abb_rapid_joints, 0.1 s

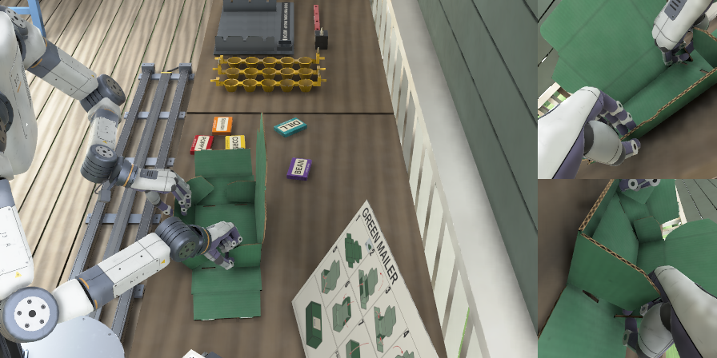R joints 11 43 -30 106 54 -41 -56, 532 -200 24, 53 -7 -85, 29 95 10, 0, tips 9 35 107, 20 47 106, 7 46 61, -10 44 55, -22 42 51. L joints 37 22 -91 117 -24 -86 82, 426 -27 49, 41 -4 -91, -89 18 -41, 12, tips 15 -33 125, 21 -60 126, 4 -60 126, -13 -61 122, -28 -64 109. Torso joints 689. Base. Camera 408 -1395 1135, 14 79 -59, 98 -18 -1
T_ROB_R: MoveAbsJ [10.6,43.0,-29.6,105.6,53.6,-40.6,-55.5], vmax, fine, tool0;
T_ROB_R: g_MoveTo 0.0;
T_ROB_R: Set_thumb [9.2,34.7,107.2];
T_ROB_R: Set_index [20.0,46.8,106.3];
T_ROB_R: Set_middle [7.0,46.1,61.2];
T_ROB_R: Set_ring [-9.9,43.5,55.4];
T_ROB_R: Set_little [-21.9,42.1,50.7];
T_ROB_L: MoveAbsJ [36.9,22.4,-90.8,117.1,-24.0,-86.2,81.9], vmax, fine, tool0;
T_ROB_L: g_MoveTo 11.8;
T_ROB_L: Set_thumb [15.0,-33.1,124.7];
T_ROB_L: Set_index [20.6,-59.6,125.8];
T_ROB_L: Set_middle [4.1,-60.2,125.8];
T_ROB_L: Set_ring [-12.6,-61.0,122.1];
T_ROB_L: Set_little [-27.7,-63.9,109.5];
Set_torso [689.1];
Set_base [0.0,0.0,0.0];

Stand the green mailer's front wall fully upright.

T_ROB_R: MoveAbsJ [10.9,42.9,-29.9,104.8,54.2,-40.7,-56.0], vmax, fine, tool0;
T_ROB_R: Set_thumb [19.9,52.7,97.0];
T_ROB_R: Set_index [22.9,35.0,96.6];
T_ROB_R: Set_middle [6.7,45.3,62.7];
T_ROB_R: Set_ring [-10.0,43.7,55.3];
T_ROB_R: Set_little [-21.6,42.1,50.7];
T_ROB_L: MoveAbsJ [37.2,22.2,-90.0,116.9,-22.3,-86.0,81.3], vmax, fine, tool0;
T_ROB_L: g_MoveTo 1.7;
T_ROB_L: Set_thumb [15.0,-38.4,124.8];
T_ROB_L: Set_index [20.6,-53.3,125.8];
T_ROB_L: Set_middle [4.1,-54.3,125.9];
T_ROB_L: Set_ring [-12.6,-55.1,121.5];
T_ROB_L: Set_little [-27.7,-57.9,109.5];
